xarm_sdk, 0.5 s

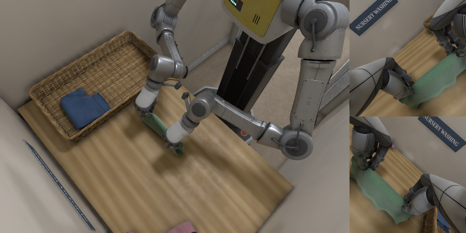R 542 -12 100, -4 -1 -100, 96 26 -4, 3, tips 16 37 136, 25 54 136, 6 57 137, -11 51 132. L 532 148 99, -4 0 -100, -100 1 4, 2, tips 16 -38 136, 26 -57 136, 6 -56 137, -11 -51 131. Base. Camera 809 440 1089, -31 -34 -89, -80 60 6
right.set_servo_cartesian([541.7, -11.8, 99.9, -177.8, 0.1, 105.2])
right.set_gripper_position(21)
right.move_thumb(16.2, 37.0, 135.5)
right.move_index(24.9, 54.2, 135.6)
right.move_middle(5.7, 57.4, 136.5)
right.move_ring(-11.4, 51.4, 131.8)
left.set_servo_cartesian([532.2, 147.6, 98.9, 177.8, 0.0, -90.3])
left.set_gripper_position(14)
left.move_thumb(16.4, -38.4, 135.5)
left.move_index(26.2, -56.9, 136.4)
left.move_middle(5.9, -55.9, 137.1)
left.move_ring(-11.1, -50.9, 131.4)
base.move(0.0, 0.0, 0.0)

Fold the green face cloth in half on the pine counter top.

right.set_servo_cartesian([546.7, -11.6, 94.7, -176.9, 0.2, 105.7])
right.set_gripper_position(0)
right.move_thumb(19.2, 59.9, 127.6)
right.move_index(21.9, 42.1, 130.6)
right.move_middle(5.6, 49.3, 132.3)
right.move_ring(-11.4, 51.2, 131.7)
left.set_servo_cartesian([537.6, 148.7, 94.5, 177.1, 0.1, -90.3])
left.set_gripper_position(0)
left.move_thumb(19.1, -61.7, 127.6)
left.move_index(23.0, -44.2, 131.5)
left.move_middle(5.6, -46.6, 132.2)
left.move_ring(-11.1, -50.8, 131.3)
